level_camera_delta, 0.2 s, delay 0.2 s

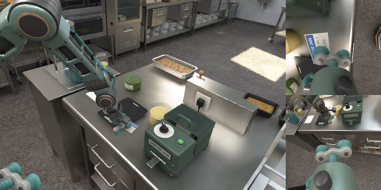R -205 341 219, 35 51 79, 90 6 -43, 40. L -59 588 600, 28 95 11, -86 30 -41, 0. Camera 685, 2 56 82, 100 -4 0

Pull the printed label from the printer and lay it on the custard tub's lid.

R501500501500500500500 L550473569506500486500
